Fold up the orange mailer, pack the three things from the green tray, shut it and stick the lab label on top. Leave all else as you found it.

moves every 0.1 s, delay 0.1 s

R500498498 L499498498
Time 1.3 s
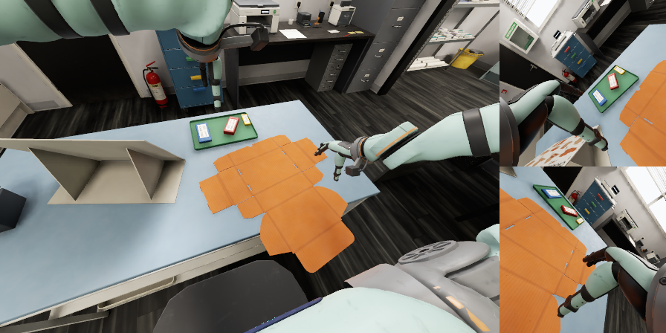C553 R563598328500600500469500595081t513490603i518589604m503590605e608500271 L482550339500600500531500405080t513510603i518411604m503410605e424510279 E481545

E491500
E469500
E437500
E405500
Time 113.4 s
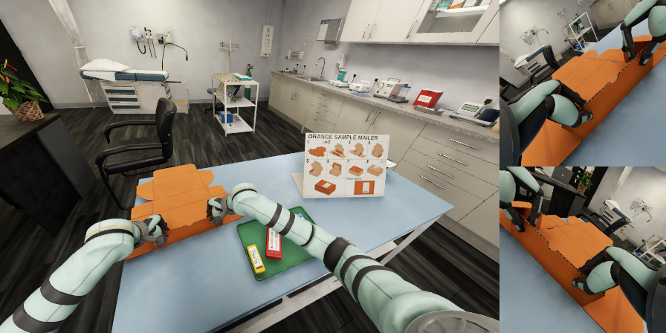C536 R475623343471595486439493579000t514532604i518542605m507541604e569605303 L443621326519598510526505404000t513467604i518457605m502459604e405605242 E477526

R516496507492500515500 L526459512493500513500
R517497508492500515500m498491494 L530459514492501514500
R517499507492499515500 L533462516492501514500
R517501507492499514500 L536467518493500513500
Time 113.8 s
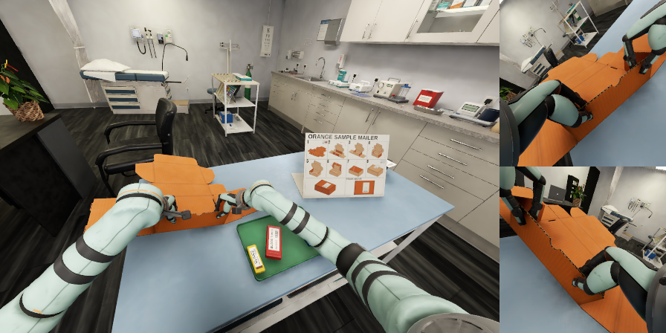C536 R481621346451584476441488580000t513533603i518542606m504541604e577607299 L453605331499600499525500403000t513467604i518457605m502459603e416592262 E477526

R516504507492500514500t503533480m501493496 L539470518493500513500e537455538
R515506507492500515500 L542475519493501513500e535442535
R515508506492500514500 L543480521493501513500e541440529
R513510506493500513500 L541486522494500512500e552452520
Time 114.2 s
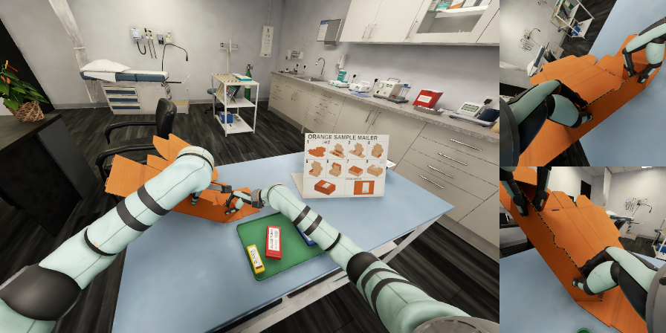C536 R489621351434567467444485581000t513532603i518542606m504541604e581609294 L469593340477597488526494404000t512468604i517458605m502460603e433570278 E477526

R509510504494500511500 L533492518496500509500e551469510
R499505498499499502500 L506498503500501500500t504464478m502507497e506492501
R488499492504499491500 L476504489505501492500e455509495
R481496489507499485500 L458511480507500487500e435520488
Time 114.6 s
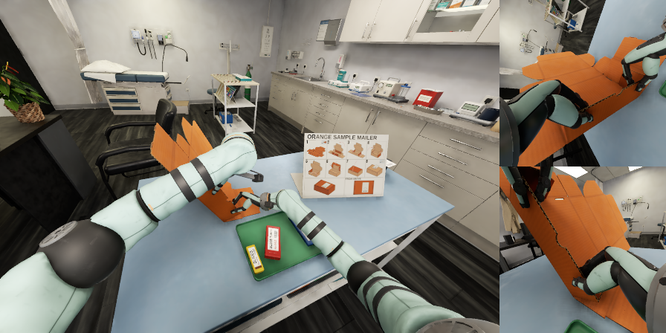C536 R490622352427559464446483582000t514532603i518543606m504541604e579610293 L475591344469594485526493404000t511469604i517460604m502461603e435564279 E477526

R479497488508499484500 L456516477506500485500
R481498487508499484500 L460520477506500485500
R482500488508499484500 L464524479506500486500e454541466
R482501489508500485500 L467528481506500486500e461542461
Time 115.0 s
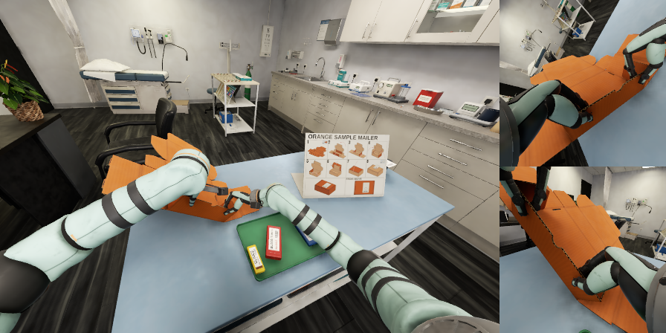C536 R484621348443577472442487580000t514532604i518542606m504541604e580606299 L459599335490599496525499403000t511469604i517459605m502460604e411578267 E477526

R482502489508500485500 L468532482506500486500
R482504489508500484500 L470536484507500486500
R483505489507500484500 L474538486507501486500
R485505490507499486500 L479535488506501488500
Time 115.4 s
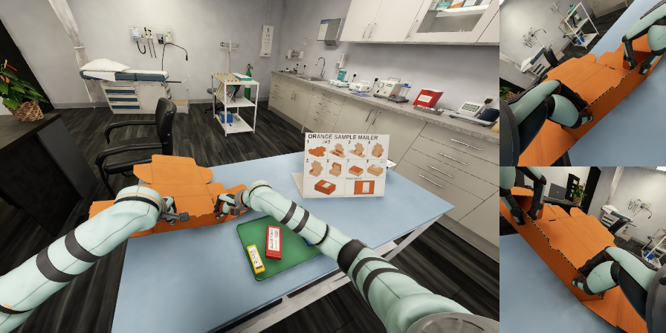C536 R478623344463591482440491579000t514532604i518542605m504541604e572603303 L447614328511599507526504403000t512469604i518459605m502460604e398594247 E477526

R489504493506499489500 L485530490505500490500
R498502498503500494500 L497518496503500494500
R507499502501500498500t501533480 L506506501
R512498504 L511500503
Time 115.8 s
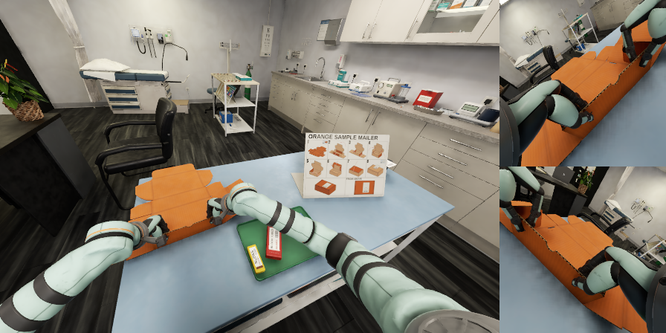C536 R475625343476596488438494578000t514532604i518542605m504541604e569602305 L443624326524596513527507404000t512469604i518459605m503461604e397600238 E477526

R511496504500500500500 L511499503500501500500
R501484499502500496500 L502497499502501496500t504463478m502506497
R490470493505500491500 L492495495504500491500
R480461489506500488500 L485495491506500487500
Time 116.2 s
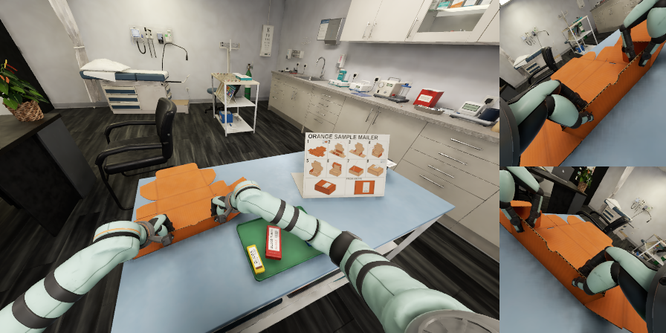C536 R476621343481598491438495578000t514532603i518542605m504541604e566599308 L445624326529595516527508404000t513469604i518459605m504461604e395601236 E477526

R475457486506500487500 L484495490507501486500t503463477m499503498
R471459484507500487500 L484497490507501486500
R468462483507499487500 L485499490507500485500
R465465481507499487500 L485501490507500485500m499505497
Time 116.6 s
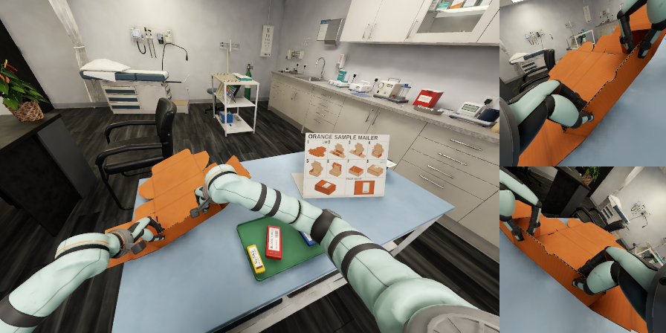C536 R467605338501600502438499578000t513532604i518542605m504540603e548586317 L438621323548584525529512405000t513469604i518459605m505460604e390603223 E477526

R463469479507500487500 L485503491508501486500
R460474478506500487500 L486505491508501485500
R458479477506500487500 L486507490507501485500
R460485477506500488500 L488508491507501486500e492492484
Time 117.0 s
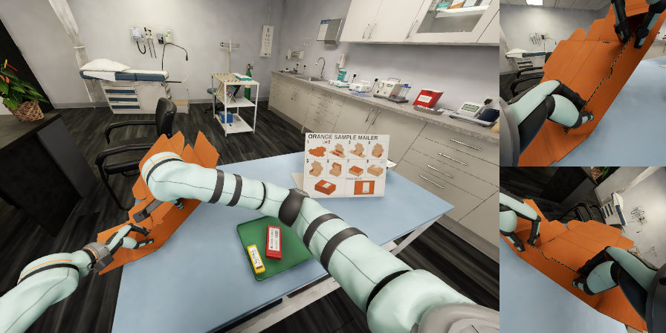C536 R451593330522597512438504578000t513532604i518541605m504541603e523571315 L432621320566567534532516407000t513469604i518458605m504460604e387602211 E477526

R467490480505499490500e458473482 L491508494506500489500e492490491
R494497495501499499500e494488500 L501503499500500499500e498498501
R524503511496500509500 L512497505495501509500e505506511
R541509521493500513500 L519494509492501514500e508506519
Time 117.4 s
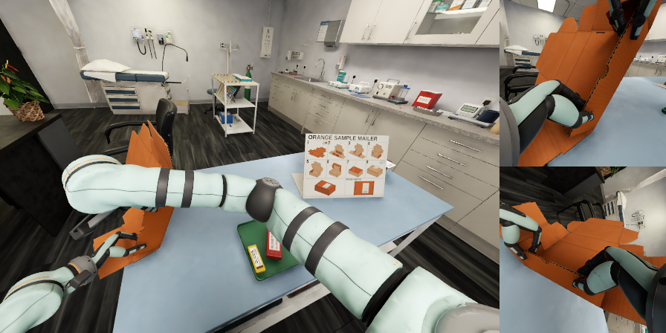C535 R444591327530594517438505578000t512532604i518541605m504541603e521567316 L430623319572559538534518408000t514468604i518458605m504460604e388602211 E477526

R543514522492500514500e555535513 L521495509491500515500e507503524
R540519519491500514500e555539505 L520497509492500516500
R538524518492500514500 L518498508492501516500
R535528517493500513500 L518500508492501515500
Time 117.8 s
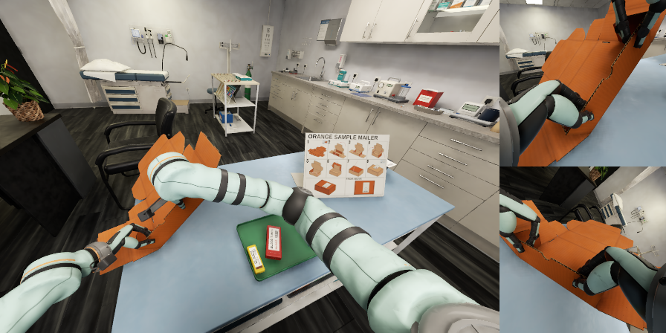C536 R460598335509599506437501578000t512532604i518541605m504541604e544582318 L436621322556577530530514406000t514468604i518458605m504460604e389602221 E477526

R533532516492500513500 L518502509492500515500
R530535514492500514500 L518503509492500516500
R526537512493499513500 L517504508492500515500
R521535510494499512500 L515504507493500514500
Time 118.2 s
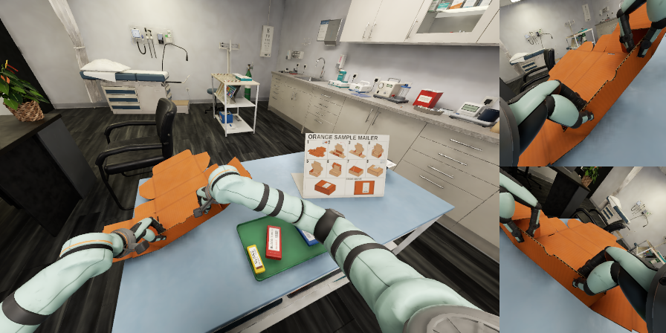C536 R473614341488599495438497578000t512532604i518541605m504541604e565595311 L442623325536591519527509404000t514468604i518458605m504460604e394601234 E477526

R515530507495500510500 L511503505494501512500
R503518500497501506500 L501501500
R491506493499502502500 L488499496499502502500
R479499486500504499500 L475498491500504500500
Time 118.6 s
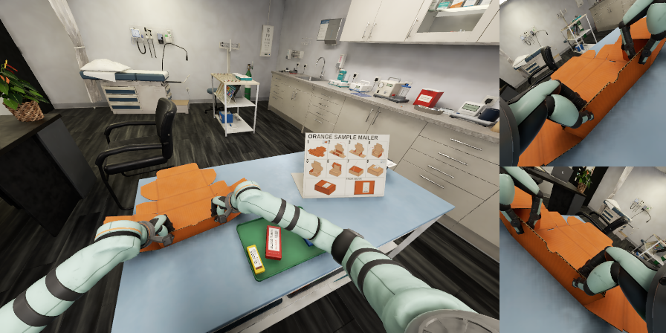C536 R476624343475596489439494579000t513532604i518541605m504541604e569601305 L444625326524596512525506403000t514468604i518458605m504460604e395599238 E477526

R472498480500505499500 L469498486500506500500
R479498474500504499500 L475498480500505500500
R491499469500503499500 L488497473501504499500
R504499465 L502498467
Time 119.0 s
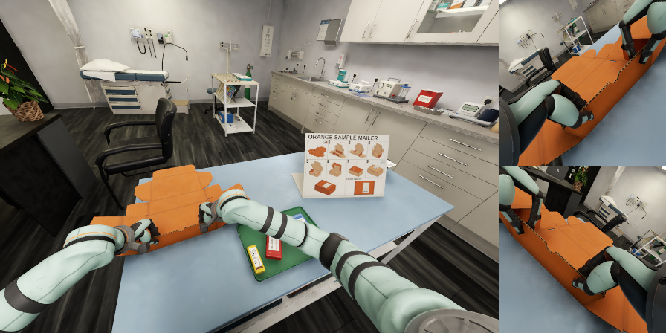C536 R468624334475596490445494583000t513532604i518541605m504540604e562605304 L434625320524597510519506402000t514468604i518458605m504460604e388596228 E477526

R513499462 L512498463
R516499462 L515498461
R515499464 L515498464
R512500472 L511498472
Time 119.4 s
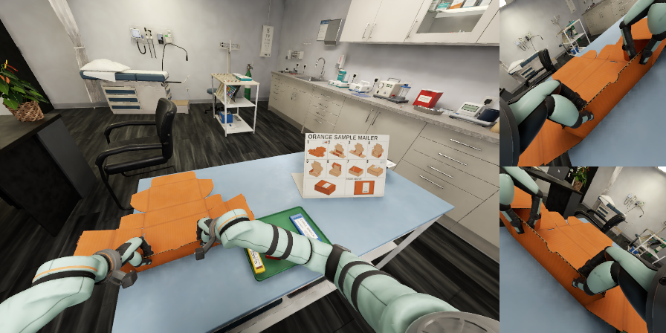C536 R472624318474596491446494584000t513532604i518541605m504540604e566611298 L439625304524596511518507402000t514468604i518458605m504460604e385598218 E477526

R508500482 L507499482
R505499491 L504499491
hold
hold
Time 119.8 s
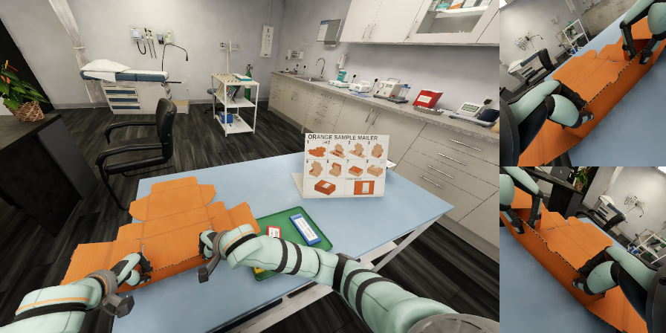C536 R475624311475596491446494584000t513532604i518541605m504540604e568612296 L441625298524596511518507402000t514468604i518458605m504460604e385599216 E477526

hold
R501499500 E502501
E518509
Rt502534479i496474484m500494497 E547523
E576537
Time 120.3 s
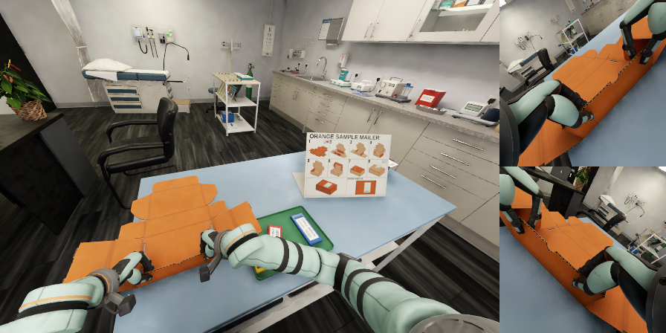C537 R478624312475596491449494586000t513532604i518541605m504540604e571612293 L444625300525596510514506401000t514468604i518458605m504460604e385598221 E480528

E591544
E585541
E559528
hold
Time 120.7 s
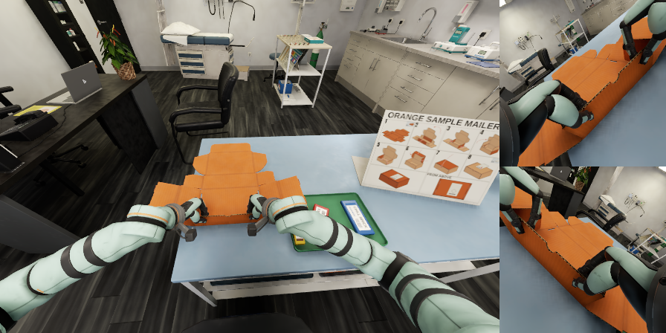C548 R510620316473596501483494598000t513532604i518542605m503540604e589608266 L473621317526596500478506403000t514468604i518458605m504460604e390595263 E500538

hold
Lt502465479
hold
hold
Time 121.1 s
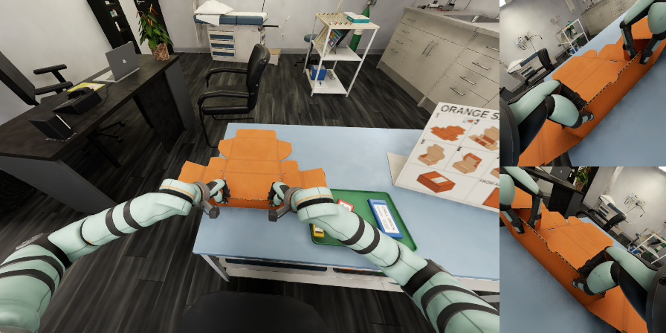C550 R516619316473596503489494599000t513532604i518542605m503540604e592607260 L480620319526596498471506404000t514468604i518458605m504460604e392594271 E504540

hold
R501500499t502530483i496478487m501495497 L500498499t501469483i497522487m500504498
Rt500514495i498490496m500498499 Lt500486495i499510496m500502499
Rt500499500i500501500m500501500 Lt500501500i500499500m500499500
Lt500501500m500499500
R500499500t500499500i501502500m500502500 Lt500501500i500499500m500498500
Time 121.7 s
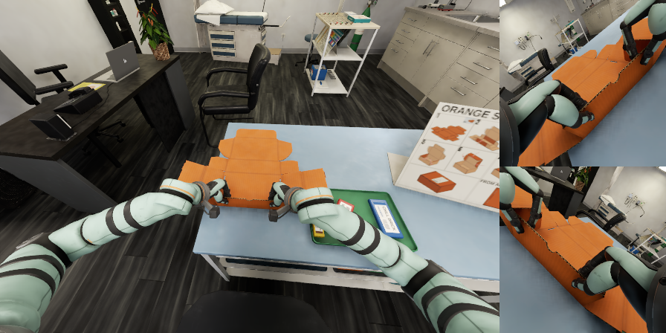C550 R516620316474596503489494599000t513529604i518542605m503541604e592607260 L480620319527596498471506404000t514471604i518456605m504459604e392594271 E504540

Rt499499499i501506501m500503500 Lt499501499i500498499m500498500
Rt499497499i500507500m500506500 Lt499503499i500495499m500495500
Rt499491500i501515500m500512501 Lt499510500i500488500m500488501
R501498499501500500500t500488500i500516498m500514501 Lt499511500i500487500m500486501
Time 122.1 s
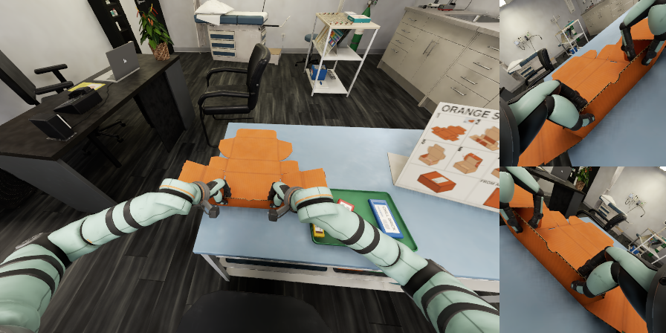C550 R516620316474596502489495599009t513525604i518547606m503547604e592607260 L479620319527596498471506405009t513474604i518452605m504453604e392594271 E504540

Rt500493501i500512500 Lt499507501i500490501m499488501
R500499499t500499500i499505500 Lt500502500
hold
R500498499m500501500 L500498499t500499500
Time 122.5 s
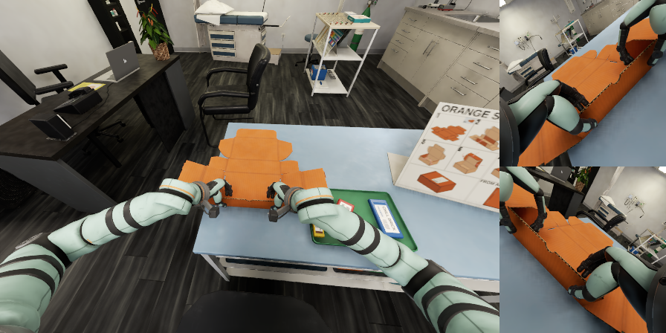C550 R516620316474596503489494599026t513519604i518559605m503558605e592607260 L479620319527596498471506405026t513480604i518442606m503442605e392594271 E504540

R500490499 L500490499
R500479499 L500479499
R500474499 L501474499
R500474499 L500474499t500499500i500501500m500501500
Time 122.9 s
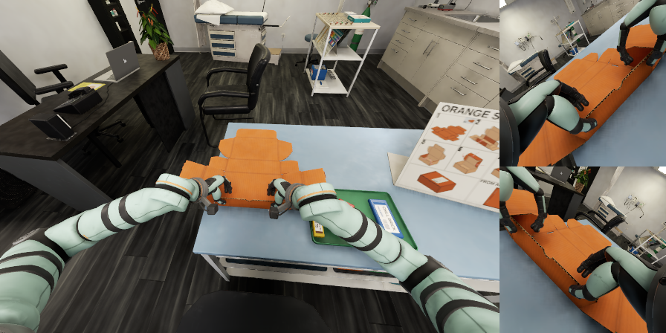C550 R516613316474596503489494599026t513520604i517559605m503558605e591605264 L479613319527596499471507405026t513480604i518442606m503441605e392590274 E504540

R498482503500496498500 L496479506498501499500
R496491510500491494500 L490487516497502497500
R493497517501486490500 L483488528496504495500
R490498522502481488500 L477485537494505493500
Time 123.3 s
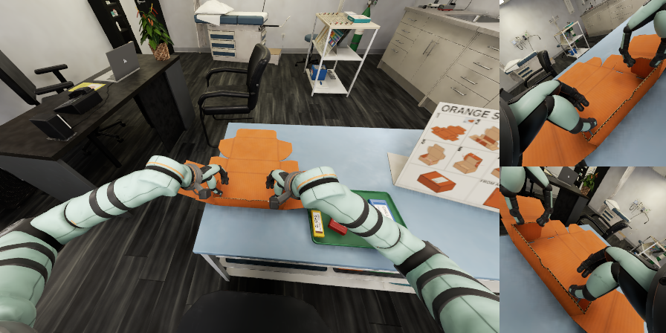C550 R514608321482598501476495597026t513520604i517559605m503559605e589600272 L475606326530595493468504405024t513479604i518443606m503442605e388583276 E504540

R489499524502478488500 L473486541494505491500
R489502524501477488500 L473489542496505490500
R489510526501476492500 L473497541498504491500
R490519527502476497500 L473506541500503491500
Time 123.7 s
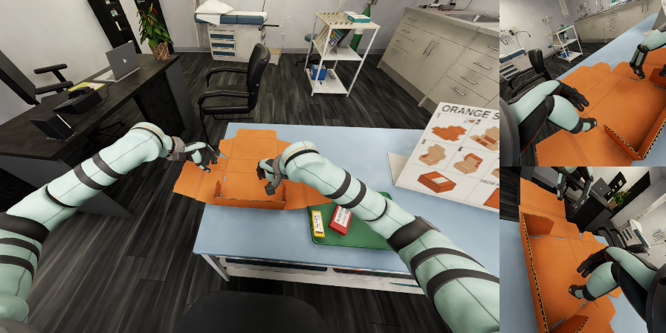C550 R510611332499600499443501582026t513520604i517559605m503559605e585592280 L464602344542589483461501408024t513479604i518443606m503442605e387579277 E504540

R492525525501478499500 L473510541501502491500
R493528520501481500500 L473512540501501492500
R496530512501488501500 L478510533501501494500
R499530504 L485507524501501495500
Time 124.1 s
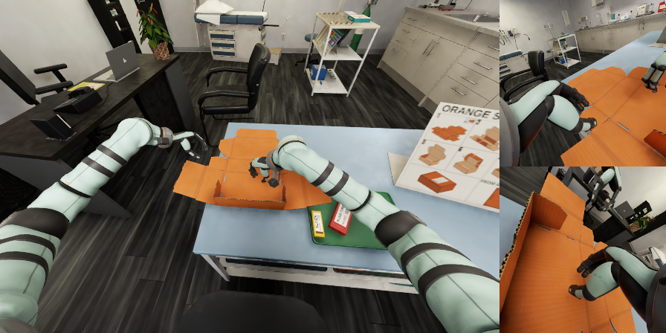C550 R506624341500600499423501564026t513520604i517559605m503559605e580593281 L452607362553583482459507409024t513479604i518443606m503442605e393582281 E504540

R501524499 L492503512
R501517498
R501510498
R501507498
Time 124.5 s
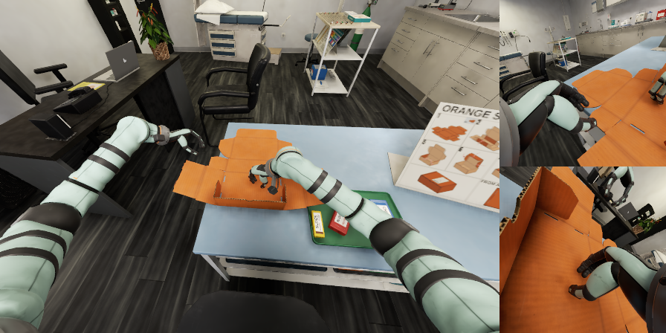C550 R506631341500600500423500564025t512520604i517558605m503558605e579597279 L450608366555581482459509409024t513479604i518443606m503442605e395583283 E504540

hold
R501508499i501500500
Rt501499501
Rt501498501i501501500
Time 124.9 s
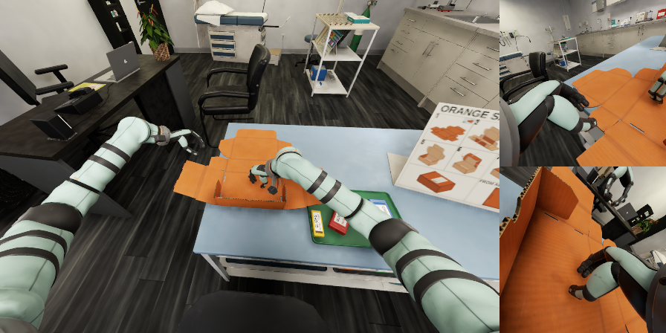C549 R506631342500600500423500564025t513520604i518558605m503558605e579597280 L450608366555582482459508409024t513479604i518443606m503442605e395583284 E504540

Rt501503500i500498500m500499500
Rt501507499i500495499m500498499
Rt501509498i500494499m500497499 L501499501
L502499501
Rt501508499i500497500m500499500
R501507499t501505499m500501500
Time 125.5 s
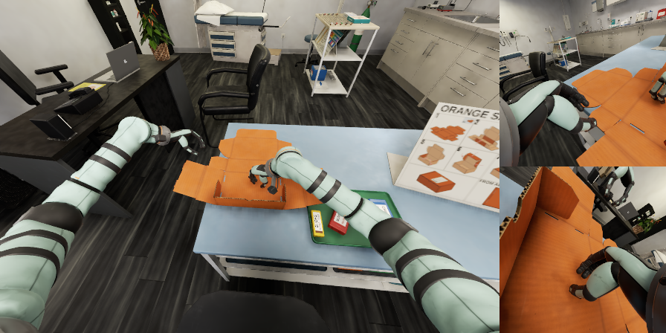C549 R506631342500600500423500564020t512522603i518554604m503555604e579597280 L450608366555582482459508409024t513479604i518443606m503442605e395583284 E504540

Rt501503500i500501501
Ri500502501m500502501
Rt501501501i500503501 L498501501
L494507503
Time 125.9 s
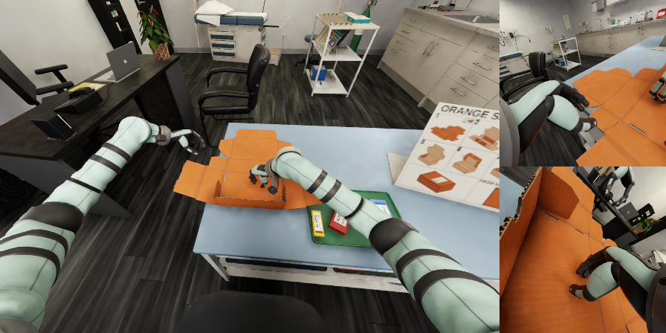C549 R506631342500600500423500564021t512522604i518553604m503557605e579597280 L450609367555582482459508409024t513479604i518443606m503442605e396583284 E504540

Rt501500501i500504501 L492515505
L493524506
Rm500501500 L496529506
L500530505
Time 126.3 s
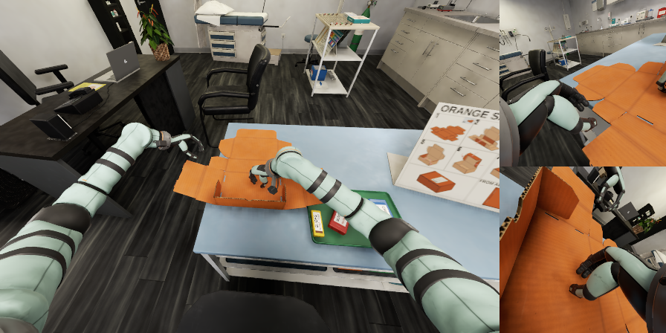C549 R506631342500600500423500564021t512522604i518554605m503557605e579597280 L447619369555581482458508409024t513479604i518443606m503442605e399587285 E504540

L503528503
L503521502
L504515502
L507510501
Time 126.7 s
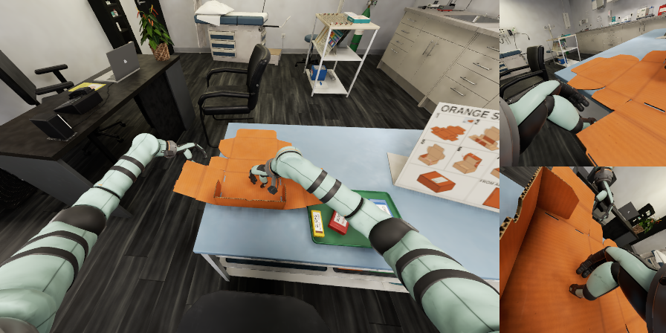C549 R506631342500600500423500564022t512522604i518554605m503558605e579597280 L448629370555581482459508409024t513479604i518443606m503442605e404591286 E504540

L510505499
L512503499
L512500499
L510496499
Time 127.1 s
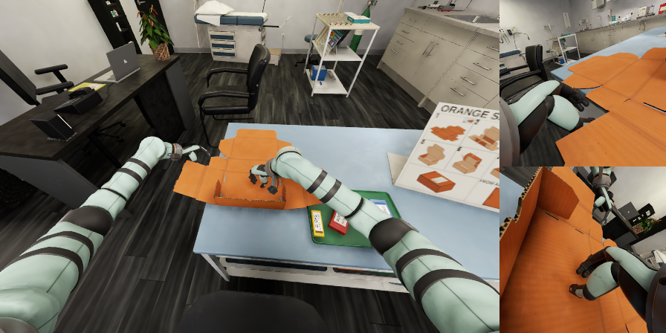C549 R506631342500600500423500564022t512522604i518554605m503558605e579597280 L453631370555582483459509409024t513479604i518443605m503442605e406592286 E504540

L510492498i500499500
Rt501500500 L513489498
Rt501500500 L515488498501501501500i501498500
L520486498501501503500i501497500
